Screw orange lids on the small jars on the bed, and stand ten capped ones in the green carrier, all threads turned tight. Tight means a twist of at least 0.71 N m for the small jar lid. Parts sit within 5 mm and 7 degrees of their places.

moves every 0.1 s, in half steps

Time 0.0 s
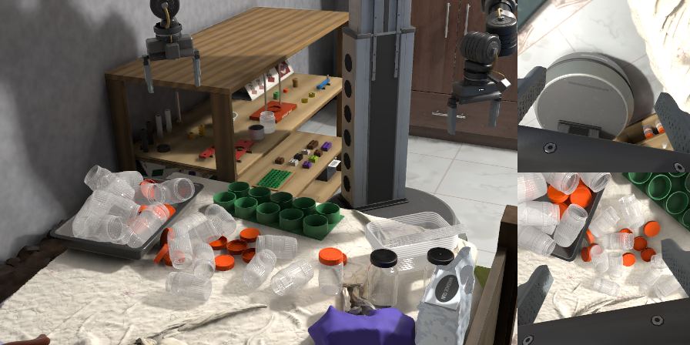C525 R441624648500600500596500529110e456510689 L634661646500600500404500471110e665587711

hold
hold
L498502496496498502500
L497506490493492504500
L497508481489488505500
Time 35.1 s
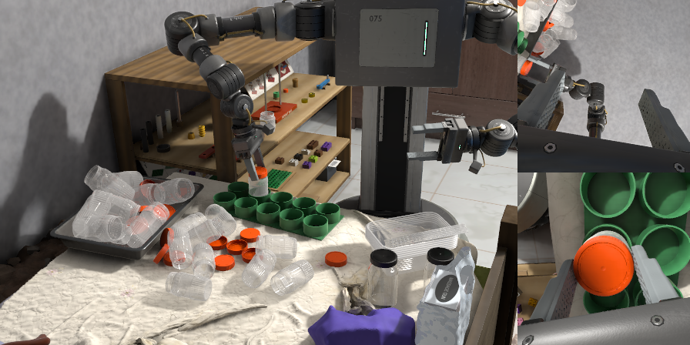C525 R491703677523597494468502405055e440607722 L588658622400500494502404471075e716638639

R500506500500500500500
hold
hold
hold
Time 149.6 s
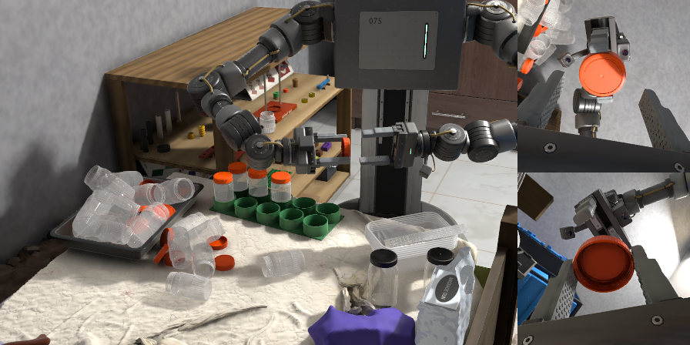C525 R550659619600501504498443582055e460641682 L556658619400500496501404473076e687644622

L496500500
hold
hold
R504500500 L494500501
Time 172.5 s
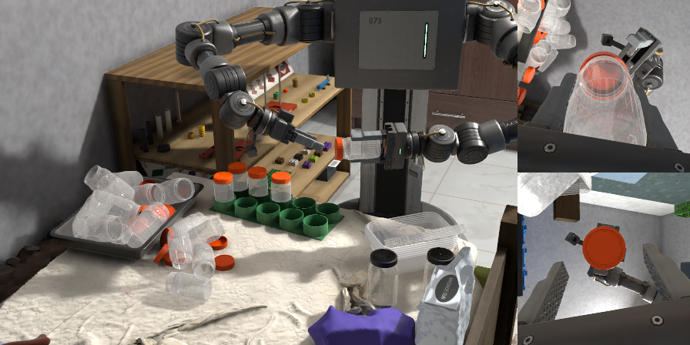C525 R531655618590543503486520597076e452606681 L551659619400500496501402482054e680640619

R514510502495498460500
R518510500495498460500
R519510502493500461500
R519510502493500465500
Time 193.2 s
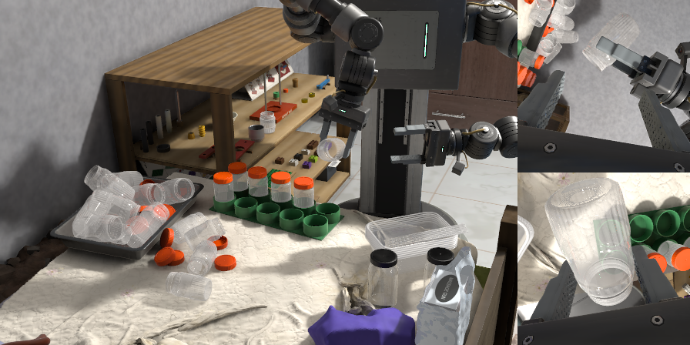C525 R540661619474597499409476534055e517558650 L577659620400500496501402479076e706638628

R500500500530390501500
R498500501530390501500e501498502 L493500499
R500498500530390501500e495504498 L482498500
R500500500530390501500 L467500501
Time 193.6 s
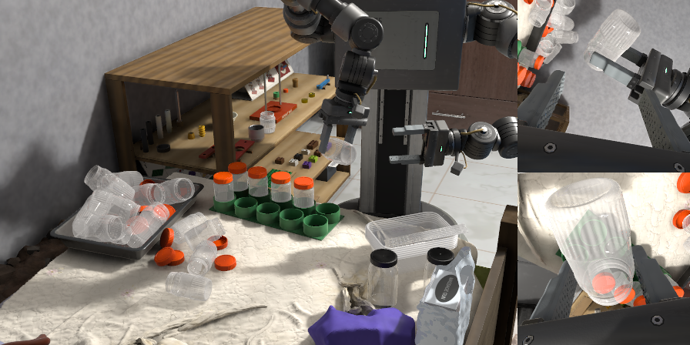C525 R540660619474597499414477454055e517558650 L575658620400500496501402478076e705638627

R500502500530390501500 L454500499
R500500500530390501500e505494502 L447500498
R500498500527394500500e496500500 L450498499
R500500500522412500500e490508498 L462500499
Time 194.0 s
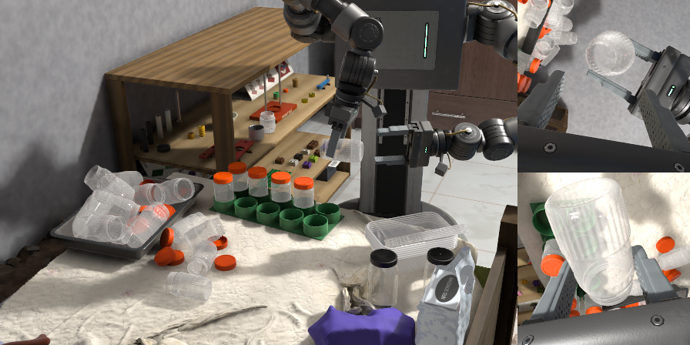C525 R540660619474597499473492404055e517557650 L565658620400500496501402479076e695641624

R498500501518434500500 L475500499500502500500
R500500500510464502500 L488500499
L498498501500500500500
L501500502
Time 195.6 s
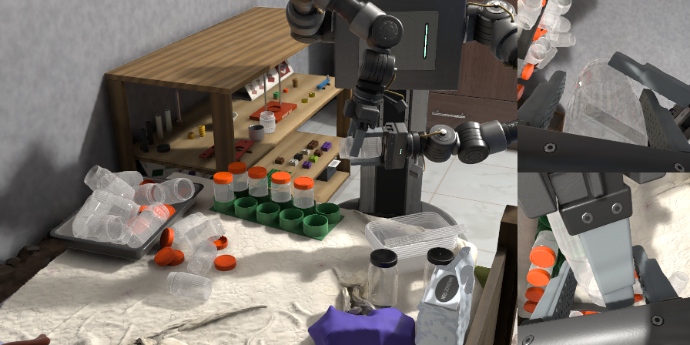C525 R551660619474597498505500400055e526558648 L551659619400500497501402478066e682643620

R500500500 L498500501500500500460
L498500501500500500490
L500500500500500500490
L500500500500500500490
L500500500500500500490
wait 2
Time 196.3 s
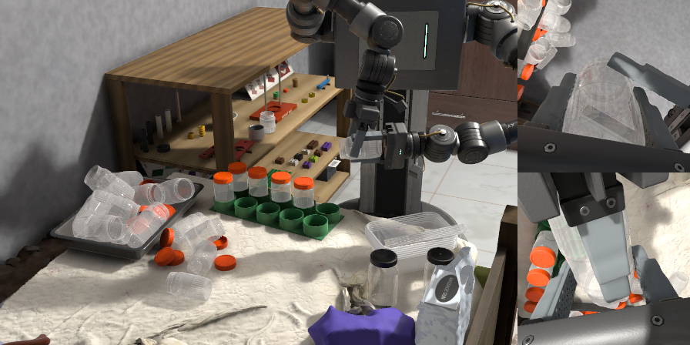C525 R551660619474597499505500400055e526558648 L551659619400500497501402478054e682643620

R500498500499500498517
hold
R500500500500500500500
hold
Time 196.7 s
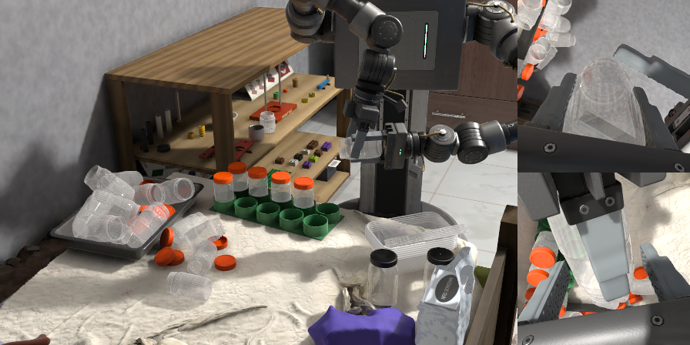C525 R551660619474597498505500400072e526558648 L551659619400500497501402478054e682643620

R498500501 L507498501
R496498500 L517498503
R488500499 L537500501
R482500500 L562500502
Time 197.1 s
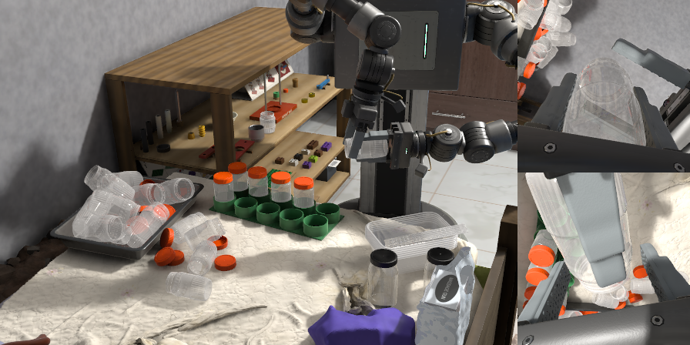C525 R549660619474597498505500400072e525558648 L556659619400500496501402478054e685643621

R470506498499502498492 L580500502e574482518
R456512493 L584498502500500500500e576478522
R442524487500506496500 L571498502e565482523
R427536481499510494500e428536496 L548500502e546490519
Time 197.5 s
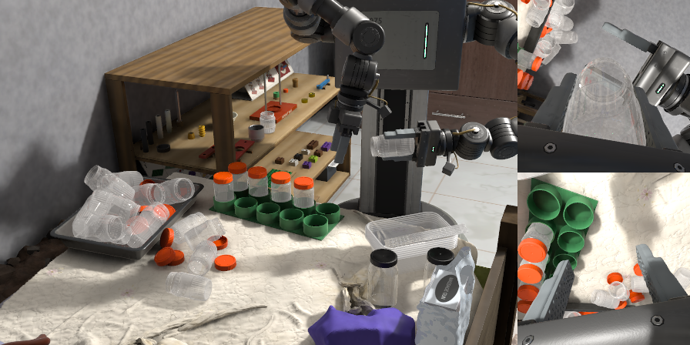C525 R540664617476597499502499400064e517560649 L572658620400500496501402478054e701639625

R416546476498512492500e412554495 L526502502e525494510
R409554475498514492500e405566499 L510502502
R408556473496514493500e408568504
R408556473495514491500 L500498500
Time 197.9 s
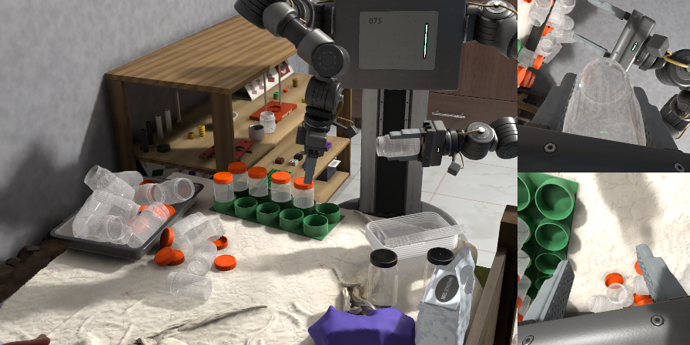C525 R521675611482598499492498400064e499573648 L574659620400500496501402478054e704638627

R408556473495514491500e424564514
R408556473498514492500e430564518
R407558471498516492500e443564516
R409556470498516492500e448566517
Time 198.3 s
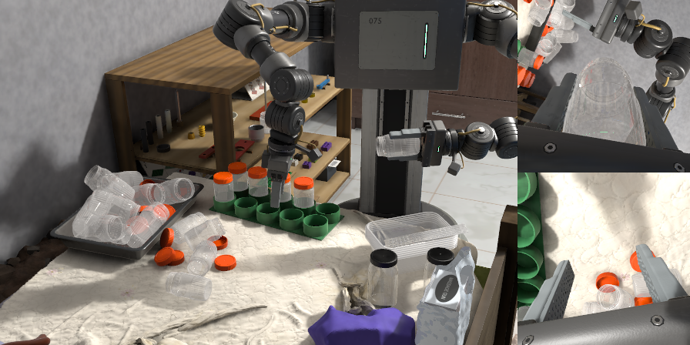C525 R501687606488599500481498402064e484586651 L574659620400500496501402478054e704638627

R409554472498514492500e460564514
R407554471498514492500e468564512 L500500500
R409556470498514492500e477564507
R412558473498514492500
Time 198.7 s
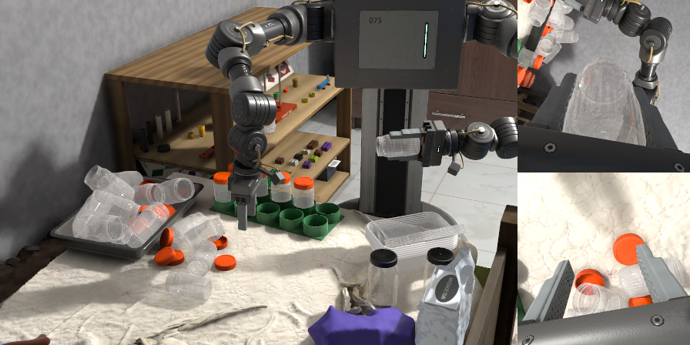C525 R482699600495600500471499404064e478600654 L574659620400500496501402478054e704638627

R421558477498514492500
R435554479499512494500
R456544484499510494500
R477534489498506496500
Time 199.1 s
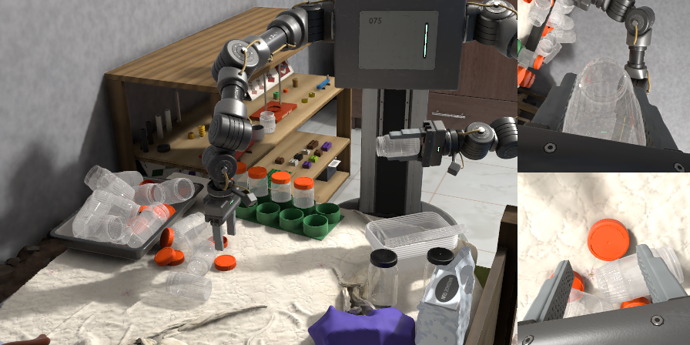C525 R470709596500600500463501407064e481611651 L574659620400500496501402478054e704638627

R490520494497504499500
R497508499
hold
hold
hold
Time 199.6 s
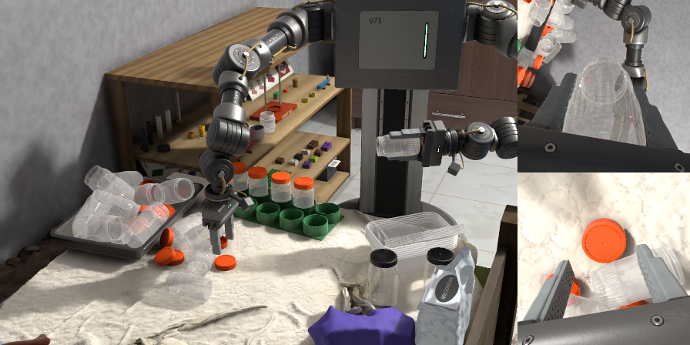C525 R469711596500600500462500408064e482614651 L574659620400500496501402478054e704638627

R502508499
R502520499
R502536499
R500546500
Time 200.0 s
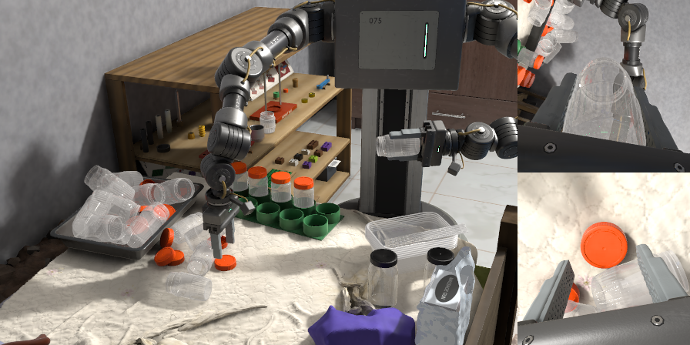C525 R469715596500600500462500408064e483617651 L574659620400500496501402478054e704638627

R500548500
R502544499
R500532500
R500520500500500500500
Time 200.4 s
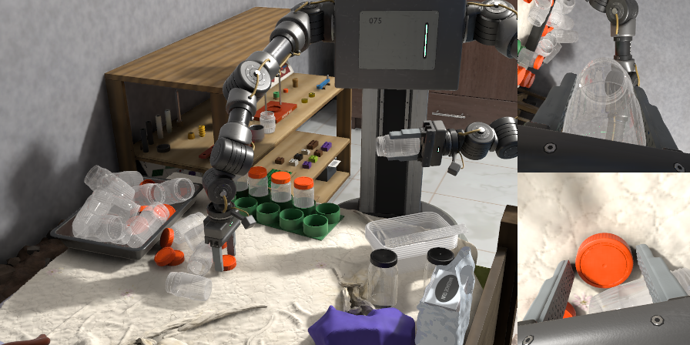C525 R470724596500600500462500408064e488625649 L574659620400500496501402478054e704638627

hold
R500502500
hold
R500500500500500500460
R500500500500500500460
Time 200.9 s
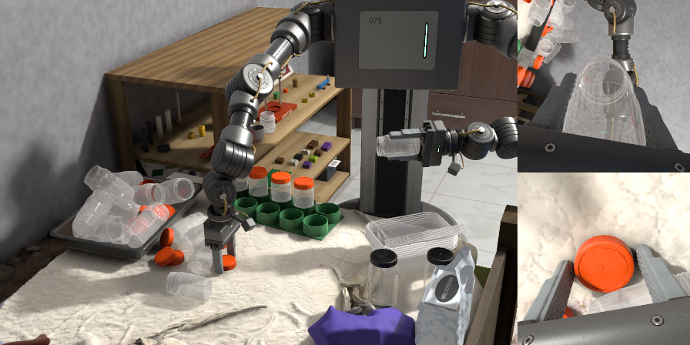C525 R469725596500600500462500408064e489627649 L574659620400500496501402478054e704638627

R500500500500500500460
R500500500500500500460
R500498500500500500490
R500490500500500500490
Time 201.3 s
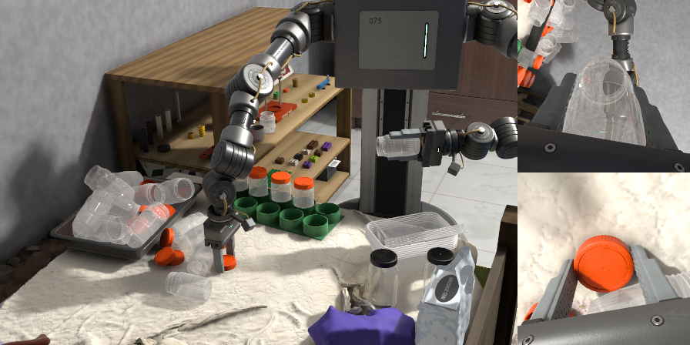C525 R469725596500600500462500408054e489627649 L574659620400500496501402478054e704638627

R500478500500500500490
R500458500501498497500
R503440501501496493500
R504420500500492487500
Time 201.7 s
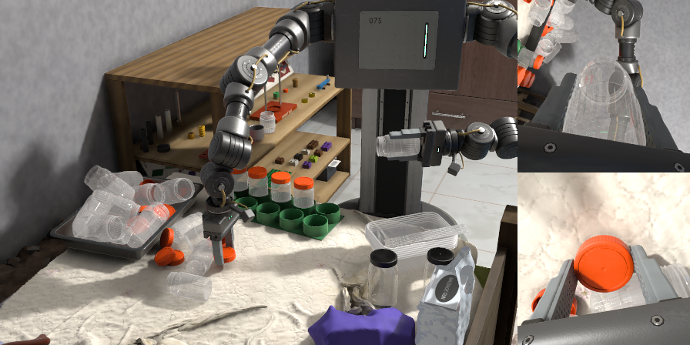C525 R470717595502600500463501407054e485620650 L574659620400500496501402478054e704638627

R505406502500490478500
R507396501501486470500
R508396503501484466500
R509394500497482463500
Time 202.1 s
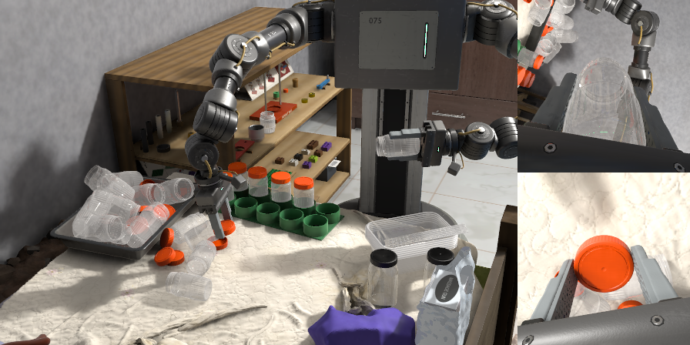C525 R471697595521598501473507404054e480607652 L574659620400500496501402478054e704638627

R509392500497482463500
R509392500495484464500
R512394501494484462500
R519404511492484462500e478456523
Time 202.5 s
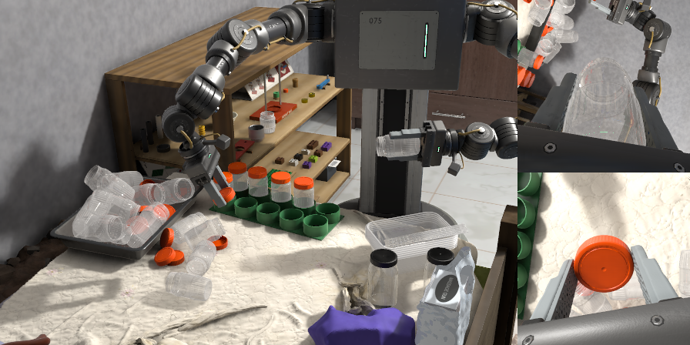C525 R473674595546589501487508401054e480598652 L574659620400500496501402478054e704638627

R531422520493484463500e464454534
R547444534492484462500e443460551
R564466546490486463500e433476563
R578482557490488463500
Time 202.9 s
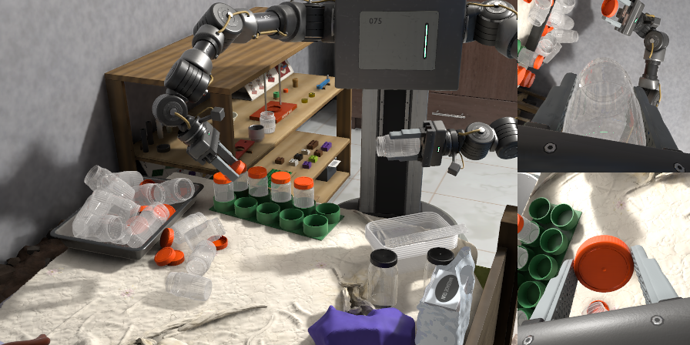C525 R482662602567574502500504400054e469590662 L574659620400500497501402478054e704638627

R585492562488488463500
R590496566487488462500
R590496566485488463500
R587494561485490463500
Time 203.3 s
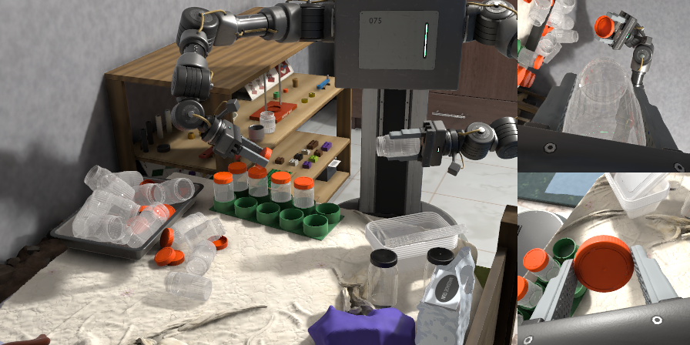C525 R500661615584555504508494401054e454596678 L574659620400500497501402478054e704638627

R582494550484492461500 L498500501
R574496527484494461500 L491500500
R572500504484494461500 L477500498
R573500485484496463500 L456500498
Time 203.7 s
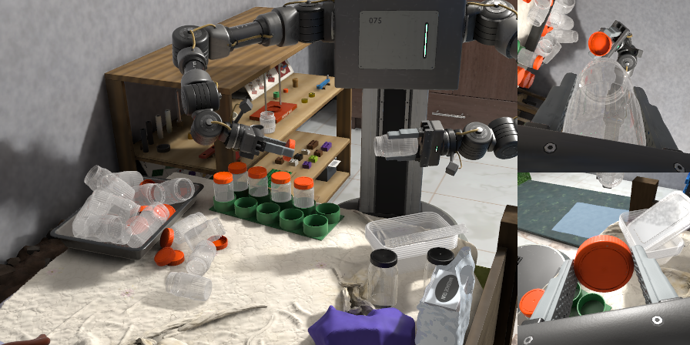C525 R516659621595531504511480403054e449610686 L572658620400500497501402478054e702639626

R579500478484498463500 L437500496
R581496483485498465500 L425500498
R580496493486500469500 L422500497e426512477
R566496498490500476500 L432498499e432508481
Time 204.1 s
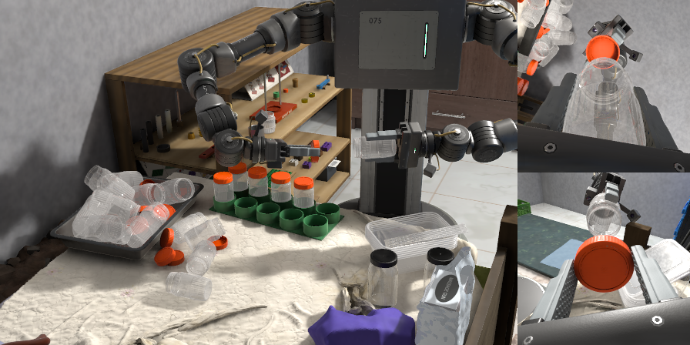C525 R532659618600507504506467406054e453626683 L558659619400500497501402478054e688642622

R543496501494500483500 L450498499e449504488
R522496500 L473500500
hold
R501500502500502500500 L500500500
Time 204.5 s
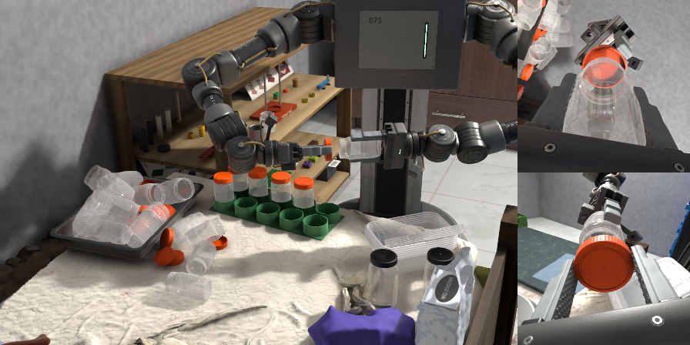C525 R538658618600500504504464407054e455631683 L551659619400500497501402478054e681643620

hold
hold
R504500500
R512500501
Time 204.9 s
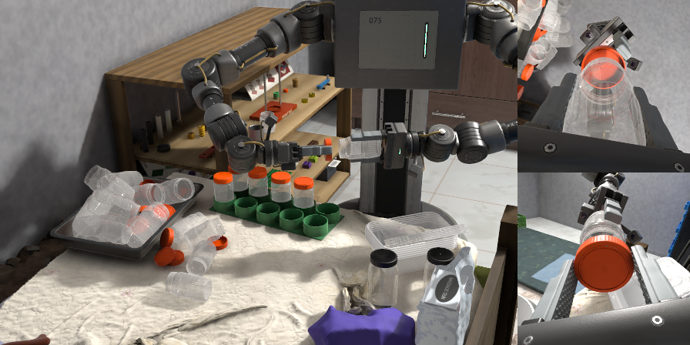C525 R538658619600500503503464407054e455631683 L551659619400500496501402478054e681643620

R521500501
R526500502
R527500504
R524500503
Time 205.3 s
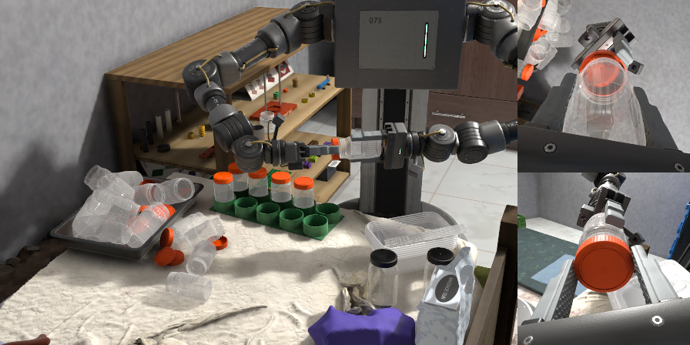C525 R543658619600500503503464407054e456632682 L551658619400500496501402478054e681643620

R518500500
R513500500504500500500 L500500500496500500500
R507500501528500502500 L498500501472500498500
R505500502555500503500 L496498502443500498500
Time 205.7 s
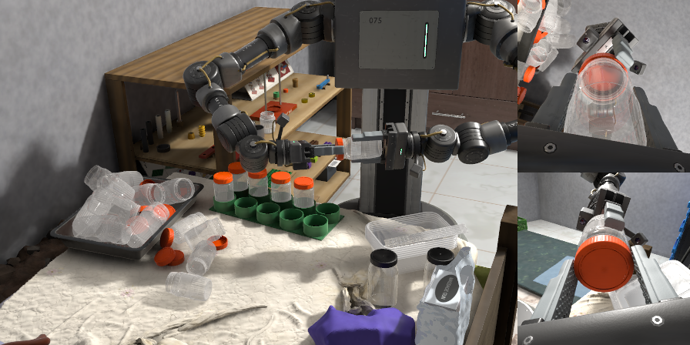C525 R546658619600500504503471404054e457633682 L551659619400500497501401486053e682643620

R504500500584500502500 L496498500415498496500e490482489
R504500500603500504500 L496500500397498496500
R504500500615500504500 L496500500385500496500e486476487
R504500500616500504500 L496500500385500496500
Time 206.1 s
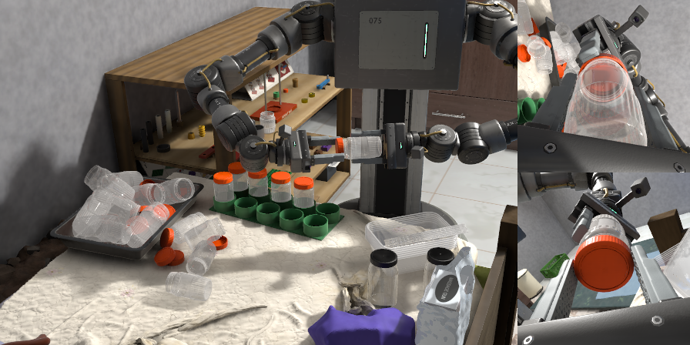C525 R546659619600500504504537407054e458636682 L551658619400499497499414551053e680639618

R504498500618502503500 L496500500383498495500e485476488
R504498500616502504500 L496500500383498495500
R504498500615500504500 L497502499383498495500e483476489
R504500500616502504500 L496502497383496495500
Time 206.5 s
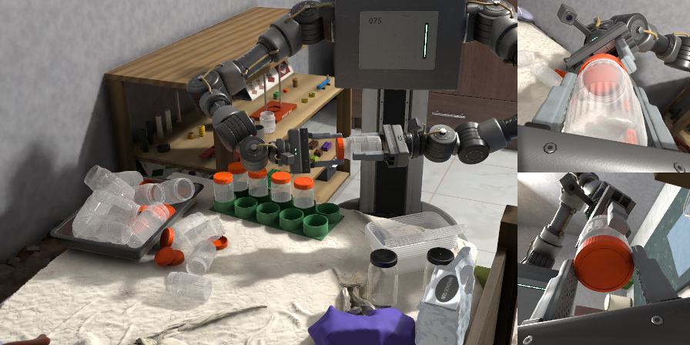C525 R546659619600500504502594465054e459641682 L551658619400499498498480598053e678635616

R504500500616502504500 L496502497383496495500e481476489
R503498501616502504500 L496502497383496495500
R503498501618500503500 L496500497384496496500e482478491
R504498503618500503500 L496502497384496496500
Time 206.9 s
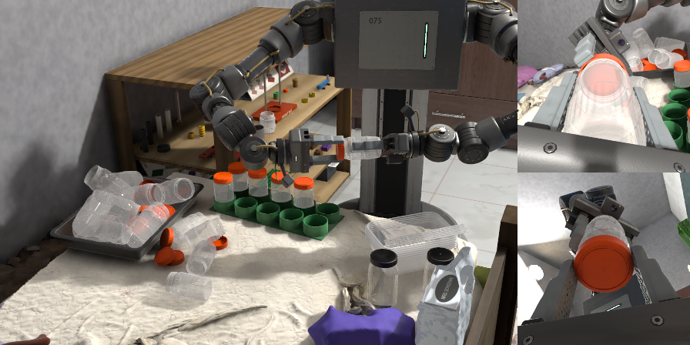C525 R546659619600501504498589545054e462645682 L551658619400500497498558581053e676630614

R504498503617500501500 L498502496384498496500e485480492
R504498503617500501500 L498500496384498496500
R504498503617500501500 L497500495382498497500
R504498503617498501500 L498500496382498497500e493500499
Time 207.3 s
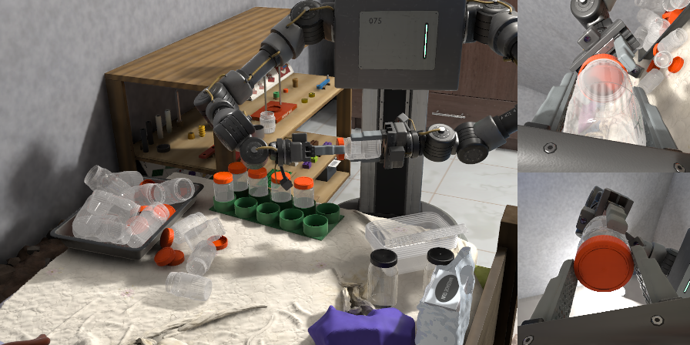C525 R546659619600501503497528596054e465650682 L551659619400500497500599513053e673626613

R504498503617498501500 L498500496382498497500
R504498503618498503500 L498500496384498496500e498504501
R504498503615498502500 L496500497384500496500
R504500503615498502500e511510495 L497500499384500496500e497500499
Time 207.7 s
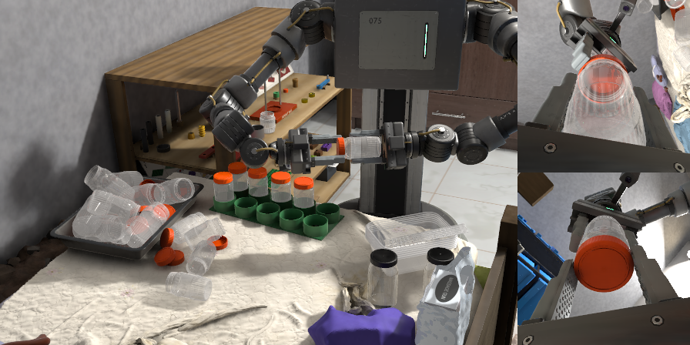C525 R546658619600500503498448585054e468654681 L551659619400500496502576435053e673626613

R504500503616498504500e504502498 L497498499384500496500e497500499
R502500504614498503500e504502498 L497498499388500496500
R504500503596498503500e502498499 L498498501404500497500e497498499
R504502503575498502500 L498498501424500496500e504508503
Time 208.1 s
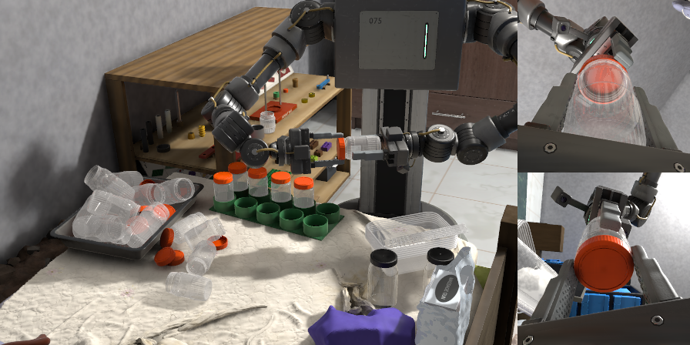C525 R546658619600500503499403525054e469655681 L550659619400500496504510401053e672626612

R503502501555498503500e501498497 L498498501445500499500
R503502501544500502500 L497498499456502498500
R500500500530500502500 L496498500470502498500
R501500502518500500500
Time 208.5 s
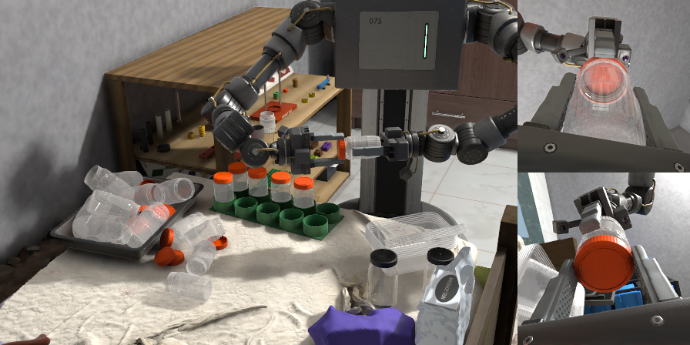C525 R546658619600500503500400498054e469655681 L550659619400500496504483402054e673626613

hold
R503502501
L498500501494500501522
hold
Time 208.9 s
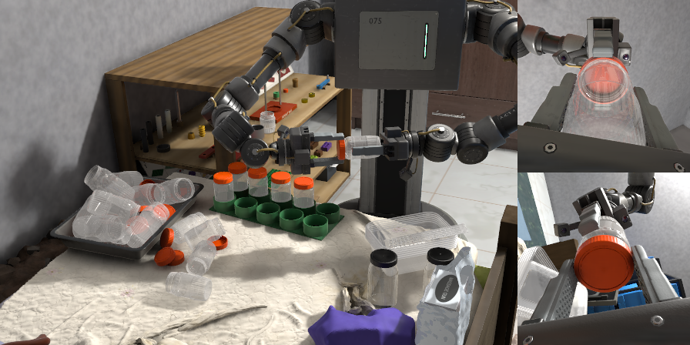C525 R546658619600500504500400496054e469655681 L550659619400500496504481402058e672626613

hold
hold
R500500500496500500500 L502498499
R500500500472500498500 L513498500
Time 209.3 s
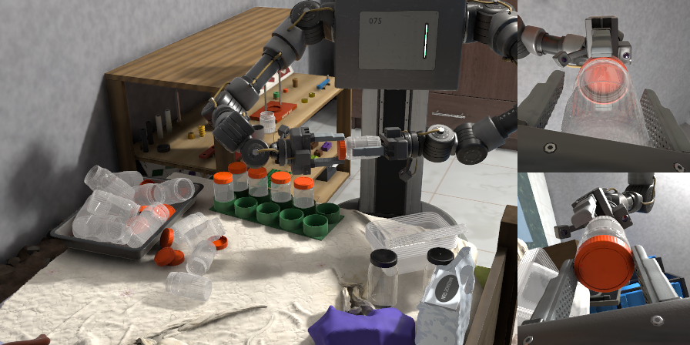C525 R547659619600500504500400495054e469655681 L550659619400500496504479402076e672626613

R500500500445500499500 L528500502
R500500500416500498500 L553500502
R500498500398500498500 L576500504e582506519
R500498500388500496500 L591500503
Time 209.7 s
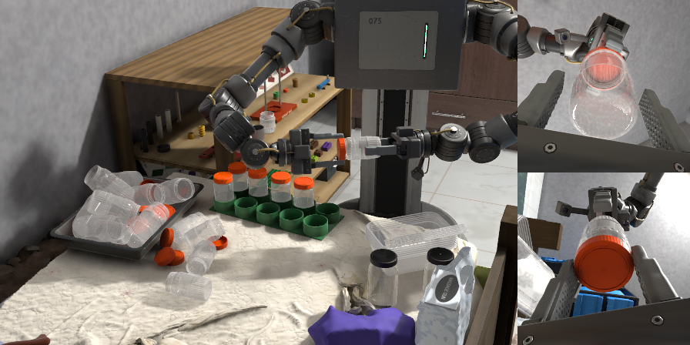C525 R546659619600500504499408538054e467652681 L558659619400500496504479402076e683626614

R500498500388500496500 L592500505e600504532
R501500502388500496500 L573498503e582506532
R498500501390500496500 L551500503504500500500
R498500501406500496500 L525500501525500501500
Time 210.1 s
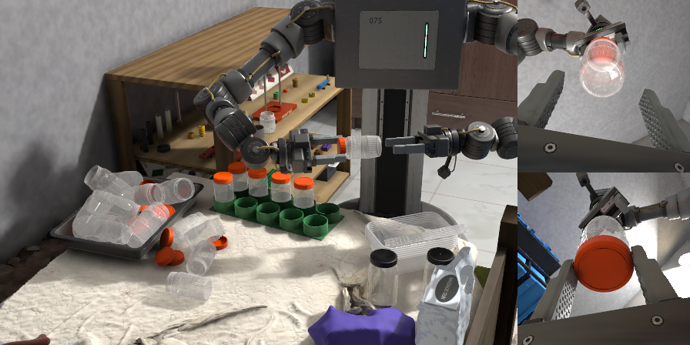C525 R547658619600500504496473596054e464648682 L576659620400500496504480402076e700627621

R500500500427500497500 L507500501553500502500
R501502502456500502500 L500500500579500505500
R501504506479500508500 L500500500598500504500e505508504
R499506512491500518500 L500498500606500504500
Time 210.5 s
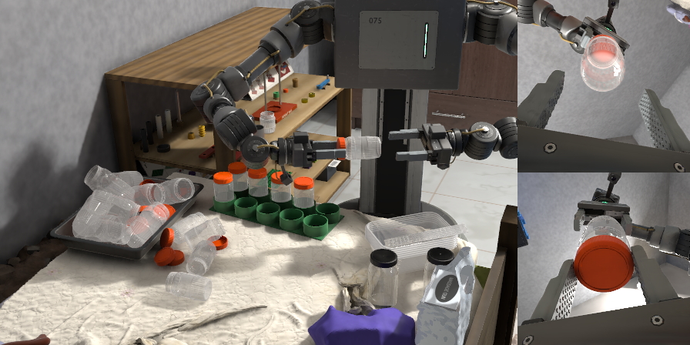C525 R547659620600503504496509599054e462646683 L577659620400500496504532405076e702629622

R499510516492500524500 L500498500607500504500e504504503
R498512519489498531500 L500500500607500504500
R497514521487498536500 L500500500606500504500
R496514522486496539500 L500500500607500504500e505508504
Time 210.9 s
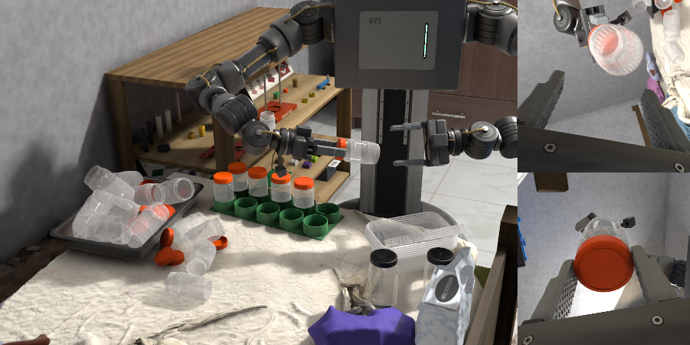C525 R546661623597524503493516598054e458639684 L577658620400500496502589455076e703631623

R497516524486496539500 L500500500607500504500
R497514524487494536500 L500500500607500504500e502506504
R495514525488494538500 L500500500608500505500
R496514522488492538500 L500500500607500504500
